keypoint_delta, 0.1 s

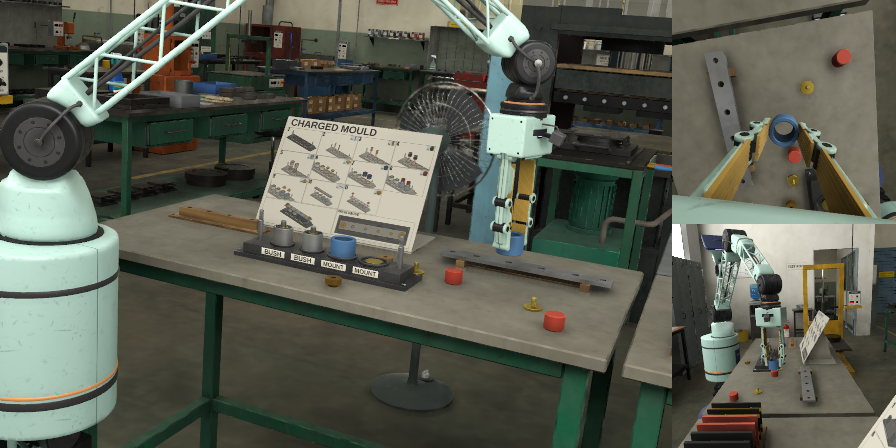R 378 361 1547, 3 100 0, -68 2 -74, 53. Base. Camera 481, 2 23 97, 100 -8 0

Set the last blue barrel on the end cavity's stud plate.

R450488508482502495504499505 B500500500
